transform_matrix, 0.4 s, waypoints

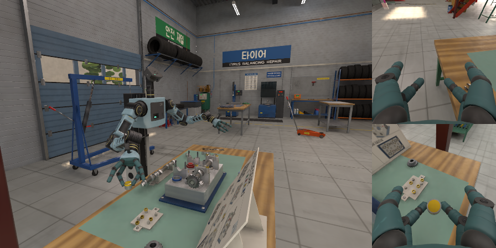R 430 -725 113, 40 -69 -61, -86 -50 0, 112, tips 19 -66 131, 19 66 131, -19 20 132, -19 -20 132. L 606 295 145, 87 -15 -47, -17 -99 0, 112, tips 19 66 131, 19 -66 131, -19 -28 131, -19 29 131. Base. Camera 942 -1271 463, -41 90 -17, 91 41 -1
right matrix: 0.306 -0.863 0.402 0.430 -0.523 -0.505 -0.687 -0.725 0.796 0.000 -0.606 0.113; gripper: 0.112; thumb: 0.019 -0.066 0.131; index: 0.019 0.066 0.131; middle: -0.019 0.020 0.132; ring: -0.019 -0.020 0.132
left matrix: 0.463 -0.170 0.870 0.606 -0.078 -0.986 -0.150 0.295 0.883 0.001 -0.470 0.145; gripper: 0.112; thumb: 0.019 0.066 0.131; index: 0.019 -0.066 0.131; middle: -0.019 -0.028 0.131; ring: -0.019 0.029 0.131
base: 0.000 0.000 0.000

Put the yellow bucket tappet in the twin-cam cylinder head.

right matrix: 0.323 -0.861 0.393 0.469 -0.549 -0.509 -0.663 -0.653 0.771 -0.002 -0.636 0.214; gripper: 0.111; middle: -0.019 0.004 0.127; ring: -0.019 -0.004 0.126
left matrix: 0.464 -0.170 0.870 0.607 -0.078 -0.986 -0.151 0.296 0.883 0.003 -0.470 0.145; middle: -0.019 -0.029 0.131
